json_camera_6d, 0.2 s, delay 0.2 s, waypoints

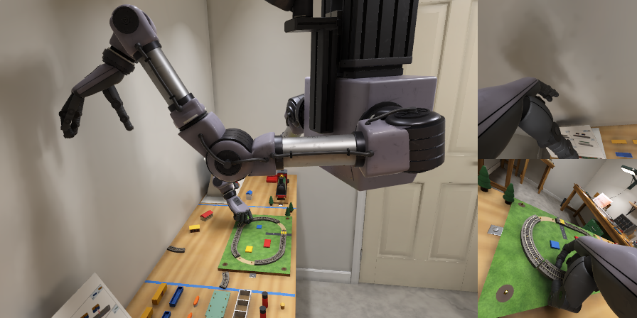R 19 307 1430, 5 95 30, 73 17 -66, 11, tips 15 27 108, 22 62 109, 5 44 64, -12 42 57, -28 40 52. L -304 -68 663, 5 95 30, 97 -12 22, 96, tips 15 12 123, 26 -105 124, 5 -106 125, -16 -106 122, -40 -102 103. Base. Camera 1606, -5 -95 -30
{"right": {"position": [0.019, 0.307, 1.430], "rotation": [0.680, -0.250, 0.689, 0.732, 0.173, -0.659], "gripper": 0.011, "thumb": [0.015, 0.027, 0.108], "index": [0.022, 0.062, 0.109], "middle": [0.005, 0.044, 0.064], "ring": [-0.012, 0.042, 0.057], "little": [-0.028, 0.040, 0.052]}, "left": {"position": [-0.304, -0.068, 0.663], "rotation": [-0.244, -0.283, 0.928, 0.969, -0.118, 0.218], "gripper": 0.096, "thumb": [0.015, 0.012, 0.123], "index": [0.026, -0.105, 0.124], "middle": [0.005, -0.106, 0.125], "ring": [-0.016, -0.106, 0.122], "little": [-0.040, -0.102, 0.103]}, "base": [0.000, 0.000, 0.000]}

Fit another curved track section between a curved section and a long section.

{"right": {"position": [0.024, 0.316, 1.431], "rotation": [0.680, -0.250, 0.689, 0.732, 0.174, -0.659], "gripper": 0.000, "thumb": [0.016, 0.030, 0.107], "index": [0.022, 0.058, 0.107], "middle": [0.005, 0.045, 0.065], "ring": [-0.011, 0.041, 0.058], "little": [-0.027, 0.040, 0.052]}, "left": {"position": [-0.304, -0.068, 0.664], "rotation": [-0.244, -0.283, 0.927, 0.969, -0.118, 0.218], "gripper": 0.096, "thumb": [0.015, 0.012, 0.123], "index": [0.026, -0.105, 0.124], "middle": [0.005, -0.106, 0.125], "ring": [-0.016, -0.106, 0.122], "little": [-0.040, -0.102, 0.103]}, "base": [0.000, 0.000, 0.000]}
